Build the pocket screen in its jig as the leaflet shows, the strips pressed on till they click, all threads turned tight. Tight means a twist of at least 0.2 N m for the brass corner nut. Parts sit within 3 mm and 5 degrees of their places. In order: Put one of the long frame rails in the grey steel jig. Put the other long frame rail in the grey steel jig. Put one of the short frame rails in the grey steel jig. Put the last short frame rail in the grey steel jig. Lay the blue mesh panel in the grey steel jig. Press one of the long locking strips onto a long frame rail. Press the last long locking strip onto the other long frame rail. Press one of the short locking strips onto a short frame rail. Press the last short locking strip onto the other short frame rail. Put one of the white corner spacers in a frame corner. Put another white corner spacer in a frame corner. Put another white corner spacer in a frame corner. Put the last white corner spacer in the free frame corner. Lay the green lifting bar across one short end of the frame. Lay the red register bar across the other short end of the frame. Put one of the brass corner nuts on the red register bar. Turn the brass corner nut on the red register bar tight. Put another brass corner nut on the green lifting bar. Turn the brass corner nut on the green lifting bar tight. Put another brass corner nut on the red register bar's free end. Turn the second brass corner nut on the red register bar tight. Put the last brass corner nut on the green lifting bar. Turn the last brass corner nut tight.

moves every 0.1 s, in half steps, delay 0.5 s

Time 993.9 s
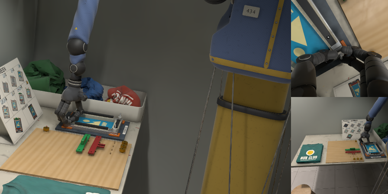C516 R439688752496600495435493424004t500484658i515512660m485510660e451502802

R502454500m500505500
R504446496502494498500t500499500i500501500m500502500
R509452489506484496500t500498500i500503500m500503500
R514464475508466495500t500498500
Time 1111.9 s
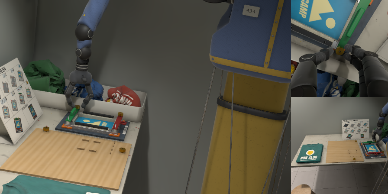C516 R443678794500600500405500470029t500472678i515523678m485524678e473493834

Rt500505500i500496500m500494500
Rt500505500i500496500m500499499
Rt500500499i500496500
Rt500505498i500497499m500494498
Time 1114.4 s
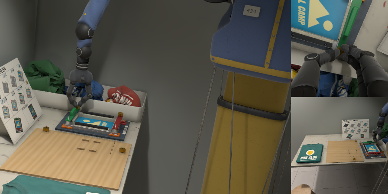C516 R443677794500600500401500486001t500490672i515512676m485515677e474493836

R502508502500510500500
R502508502500510500500
R502508502500508500500
R502508502500512500500e498514500
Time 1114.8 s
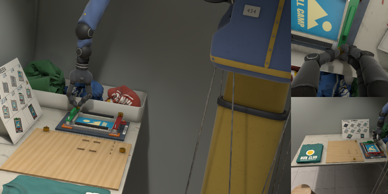C516 R443677794500600500401500490001t500490673i515512676m485515677e474494836

R502508502500516502500
R502508502500520502500
R502508502500522500500
R502508502500522500500
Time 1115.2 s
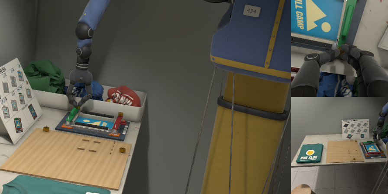C516 R443677794500600500400500495001t500490673i515512676m485516677e474494836

R502508502500522500500
R504508502500522500500
R504508502500522500500
R504508504500518500500
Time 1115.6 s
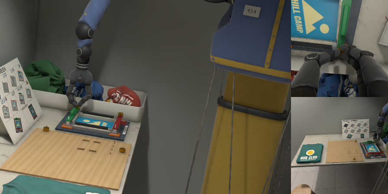C516 R443677793500600500400500506001t500490673i515511676m485516677e475495838

R504508504
hold
hold
R502498500500500500500
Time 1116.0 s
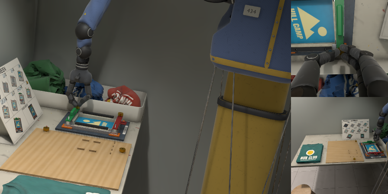C516 R443677793500600500402500520000t500490672i515509676m485517678e476496838

hold
R502498500
hold
R502496500500500500500
hold
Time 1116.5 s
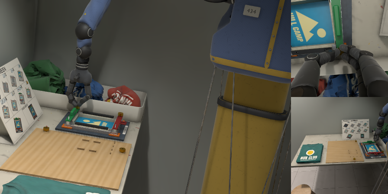C516 R443676793500600500403500524000t500490673i515509675m485517678e476496839

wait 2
R504504502
R504508504500502502500t500507496i500498498m500487495
R504510504t500494501i500508501m500499498
Rt500486503i500514503m500506500
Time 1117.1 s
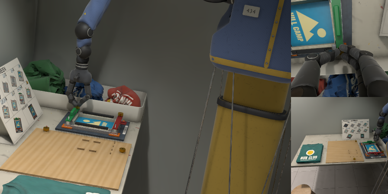C516 R443676793501600500403501523000t500490673i515508675m485516678e476495839

R504508504t500484505i500516504m500507501
R504506502502494500500t500482506i500515504m500508502
R502502498500466500500t500486504i500505501
R502496496500436500500t500497501m500501500
R504496498500418500500t500502500i500498500e478492473
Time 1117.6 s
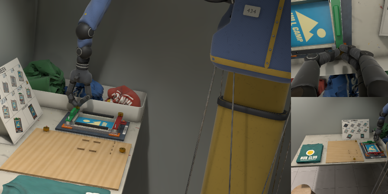C516 R443677793499600499403500524003t500489672i515512675m485517677e476496839

R504498498500418500500t500505499
R502496500500448500500i500499500
hold
hold
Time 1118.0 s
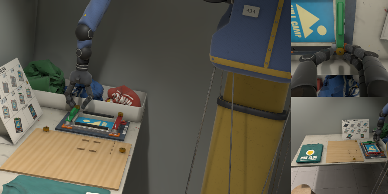C516 R443678794500600500400500501031t500470678i515525678m485524678e474494836

hold
R500502500
R498504500t500505500i500495500m500495500
Rt500506500
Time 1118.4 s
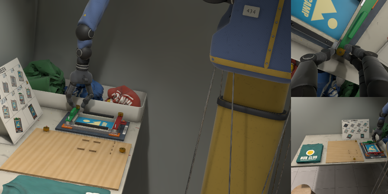C516 R443678794500600500407500463026t500475677i515523678m485524678e472492834

Rt500506500i500495500m500495500
R502498500t500501500i500494500m500495500
Rt500500499i500495500m500495500
Ri500498500m500498500
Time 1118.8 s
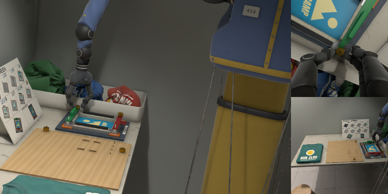C516 R443678794500600500407500464024t500476677i515523678m485523678e472493833

Rt500512496i500494497m500494497
Rt500522491i500487494m500487494
Rt500529487i500481491m500481491
Rm500482492
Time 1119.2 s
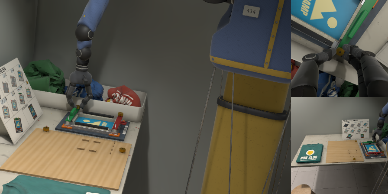C516 R443679794500600500407500464016t500478677i515516679m485517679e472493833

Rt500526488
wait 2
R502496500500506500500
R502496500500514500500
R502496498500520500500
R502496498500520502500
R502496498500520502500
R500496498500520500500
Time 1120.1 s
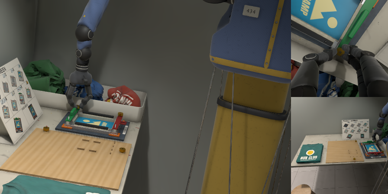C516 R443679794500600500407500464012t500482676i515516678m485516677e472493833

R502496500500496500500
hold
hold
hold
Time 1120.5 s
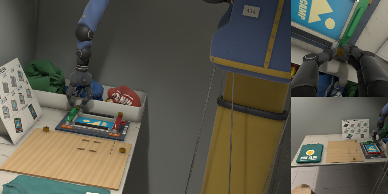C516 R443679794499600500403499476012t500482676i515515677m485517678e472494834

hold
Rt500518493i500487495m500486495
Rt500505498i500496499m500496499
Rt500499500i500501500m500501500
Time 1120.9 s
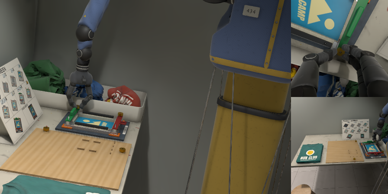C516 R443679794499600500403499475012t500482676i515515677m485517678e472493834

R502492498t500498500i500502500m500502500
R502478498t500497500i500503500m500503500
R500462496500498500500t500496499i500505499m500504499
R497460486500482500500t500495500i500507500m500505500
R490470473500464500500t500497500i500505500m500503500
R483482453500442500500t500495500i500507500m500506500e478504475
R476490439502426500500t500496500i500505500e465512460
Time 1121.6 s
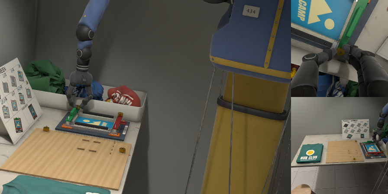C516 R443678794499600500403499475017t500479677i515518678m485520678e473492834

R471494430502412500500e459516451
R471496426502406500500e456518447
R471498424500404500500e461522450
R471496424500404500500e461524448
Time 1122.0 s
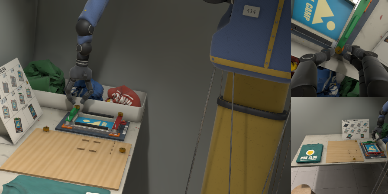C516 R441671790499600499409499459026t500475676i515523678m485524678e473489834

R471498426502404500500e463526450
R471496424500404500500e465526450
R471498426500404500500e467528450
R471498428500404502500e471532456
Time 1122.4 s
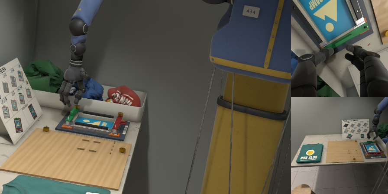C516 R435671776500600500451500413034t500471676i515528678m485528678e466491825

R471498424500404502500
R471500426500404502500
R473506428500406500500
R473512432500410500500
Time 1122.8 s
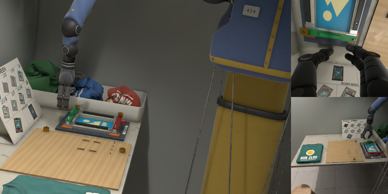C516 R429671760500600500519500402035t500471676i515528678m485528678e459496816

R476520441500422502500
R481528453500436502500
R490532469500460502500
R497532484500480502500
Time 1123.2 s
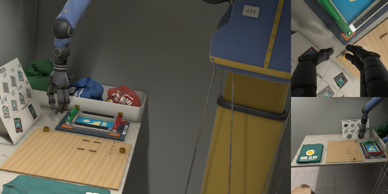C516 R422671745500600500577500437035t500471676i515528678m485528678e454502807

R502520496
R502506500500498500500
hold
hold
